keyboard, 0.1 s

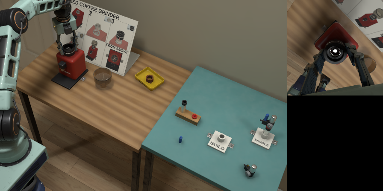R -318 1216 1337, 0 100 1, 87 -1 50, 58. Base. Camera 2177, 3 76 65, 100 -4 0

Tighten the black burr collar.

> e8 x9
